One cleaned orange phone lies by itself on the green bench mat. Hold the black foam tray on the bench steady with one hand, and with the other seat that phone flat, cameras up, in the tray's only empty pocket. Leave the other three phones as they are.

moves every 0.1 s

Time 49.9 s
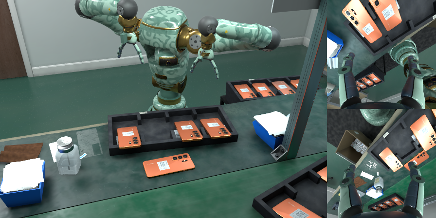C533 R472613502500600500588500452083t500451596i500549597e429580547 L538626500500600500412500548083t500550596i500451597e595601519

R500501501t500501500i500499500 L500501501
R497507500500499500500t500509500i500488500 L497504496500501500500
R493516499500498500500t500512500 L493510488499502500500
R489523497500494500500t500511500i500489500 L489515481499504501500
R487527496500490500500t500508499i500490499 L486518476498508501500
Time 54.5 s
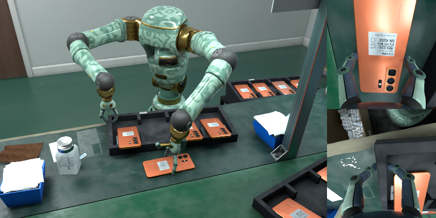C533 R450674493500600500598500518012t500490596i500512596e416616544 L507680440480598494471500596073t500542597i500458597e552608486

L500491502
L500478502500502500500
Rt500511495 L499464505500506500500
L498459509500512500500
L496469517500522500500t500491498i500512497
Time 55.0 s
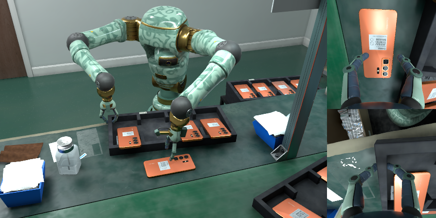C533 R450674493500600500598500518011t500490596i500512596e416616544 L507666442479598496480500598045t500531599i500476599e555601488

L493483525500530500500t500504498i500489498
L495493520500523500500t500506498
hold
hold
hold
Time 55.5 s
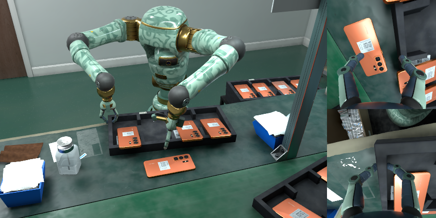C533 R450674493500600500598500518011t500490596i500512596e416616544 L505662449479598502511500599058t500535597i500466597e558599489

L501503496500495497500t500509500i500489500
L503506491499491494500t500513500i500486500
L503508488499487493500t500512500
L503508488500485492500t500507500
L503508488501485491500t500503500i500498500
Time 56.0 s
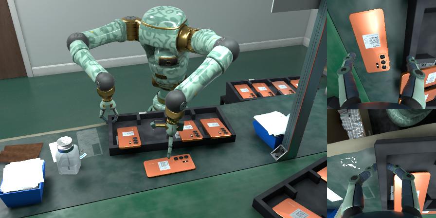C533 R450674493500600500598500518011t500490596i500512596e416616544 L506665444489599499493500600083t500549597i500451597e552599487

L503508489501486492500
L502510492500489494500
L502510495500492495500
L501506497
hold
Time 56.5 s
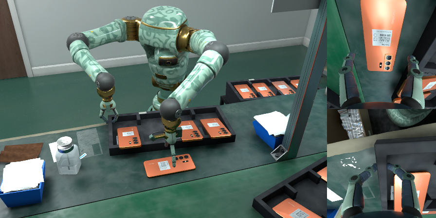C533 R450674493500600500598500518011t500490596i500512596e416616544 L507669440500600500475500597083t500550597i500451597e544601486

L500501501500500500500
hold
L500502502
L501509502
L501517501t500498500i500502500
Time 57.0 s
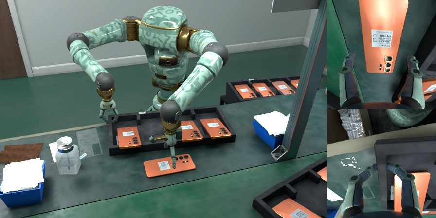C533 R450674493500600500598500518011t500490596i500512596e416616544 L507670440500600500475500597083t500550597i500451597e544602485

L500520501t500494502i500508503
L500519501t500497500i500504500
L501515501t500489499i500510499
L501511501e494504498
L500507501500499500500t500492499i500506499e494501500
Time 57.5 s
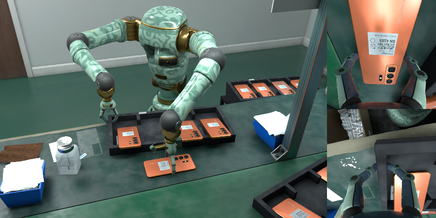C533 R450674493500600500598500518011t500490596i500512596e416616544 L507679440500600500475500597074t500542596i500458596e542607484

L500505501t500499502i500505503e496501500
Lt500494503i500513504e497501500
Lt500492503i500516503
Lt500487501i500520501
Lt500487501i500520501
L500502502
hold
L500499502i500520501
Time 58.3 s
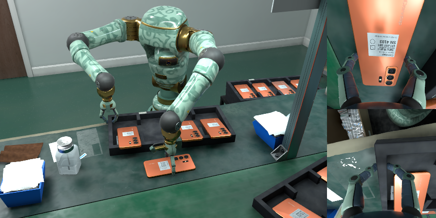C533 R450674493500600500598500518011t500490596i500512596e416616544 L507680440500600500474500597072t500542597i500458597e541606484

L500488501
L500475502500502500500
L498465508500512500500
L496463515500523500500
L494472523500531500500
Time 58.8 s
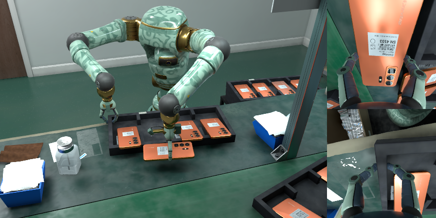C533 R450674493500600500598500518011t500490596i500512596e416616544 L506667443500600500491500600072t500542597i500459597e545598486

L492484531500535500500
L491493535500537500500
L490497535500537500500
L490499535500536500500
L490500536500536500500
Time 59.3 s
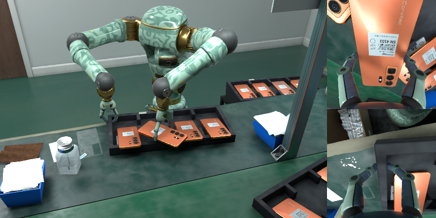C533 R450674493500600500598500518011t500490596i500512596e416616544 L501662462500600500562500579072t500542597i500459597e551592489

L490500536500536500500
L490501535500536500500
L491502534500536500500
L491505533500533500500
L492510529500523500500
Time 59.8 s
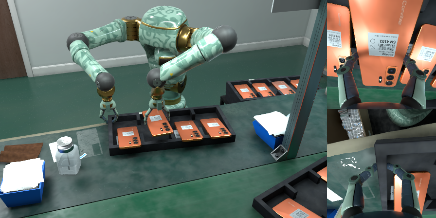C533 R450674493500600500598500518011t500490596i500512596e416616544 L495664480500600500597500526072t500542597i500459597e550590490

L494514523500513500500
L497510513
L500504505501501500500
hold
hold
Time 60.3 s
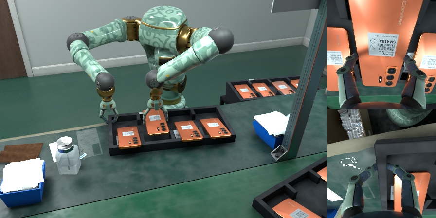C533 R450674493500600500598500518011t500490596i500512596e416616544 L494667485500600501598500518072t500542597i500459597e547591489

hold
hold
Rt500511496i500484493 L500500500
L499500500499500500500
hold
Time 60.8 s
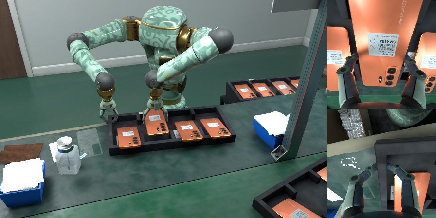C533 R450674493500600500598500518011t500490597i500512596e416616544 L494667485500600500598500518072t500542597i500459597e547591489

hold
hold
L501510500
L501519500
L500521500
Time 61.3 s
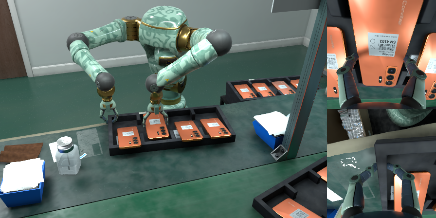C533 R450674493500600500598500518011t500490597i500512596e416616544 L494672484500600500598500519072t500542597i500459597e546593488

L500518500
L500514501
L500510501
L500505501
hold
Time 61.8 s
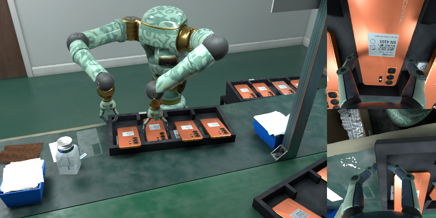C533 R450674493500600500598500518011t500490597i500512596e416616544 L494678484500600500598500519072t500542597i500458597e543596487

hold
L501501501t500494501i500510501
Lt500501500i500501500
L500499501t500502500i500498500
L500494501t500505500i500496501
L500487501t500507500i500495501
L501481501i500495500
Rt500506498i500491497 L501475501t500503499
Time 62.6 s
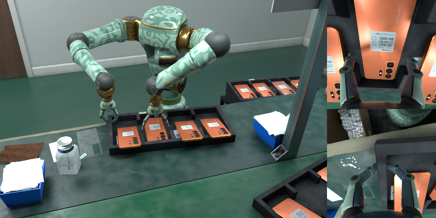C533 R450674493500600500598500518011t500490597i500512596e416616544 L494673484500600500598500519083t500550597i500452598e545593488

Rt500500499i500499500 L500469501e512489506
R500498501t500498500i500502500 L500466500e516494505
R500493501t500496500i500504500 L503466500e517494506
R500484501t500488500i500510500 L505469500e515491507
R500474501t500486500i500514500 L507474500
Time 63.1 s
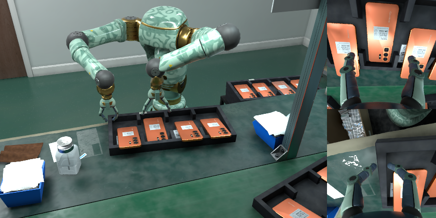C533 R450671493500600500598500518020t500485597i500516597e415614545 L495655484500600500598500518083t500550596i500451597e553588492

R499467502i500509500 L507479499
R498462504i500505500 L507483499
R496463506t500499500 L506488500
R493469508
R493479508
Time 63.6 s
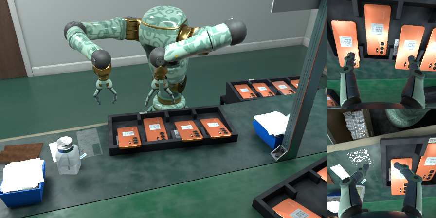C533 R448652495500600500598500518040t500474597i500525597e413605548 L498647483500600500598500518083t500550596i500451597e558586494

hold
hold
R500500501
R500500501
hold
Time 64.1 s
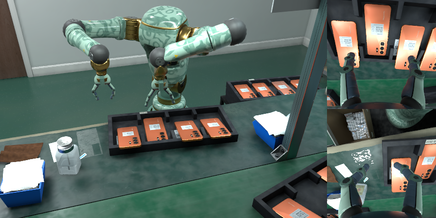C533 R447649496500600500598500518040t500474597i500525597e412604549 L498647483500600500598500518083t500550596i500451597e558586494

hold
hold
hold
hold
hold
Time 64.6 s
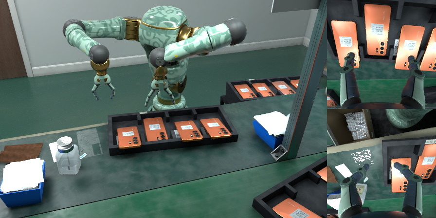C533 R447649496500600500598500518040t500474597i500525597e412604549 L498647483500600500598500518083t500550596i500451597e558586494

hold
hold
hold
hold
hold
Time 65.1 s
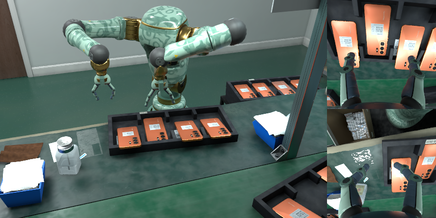C533 R447649496500600500598500518040t500474597i500525597e412604549 L498647483500600500598500518083t500550596i500451597e558586494

done
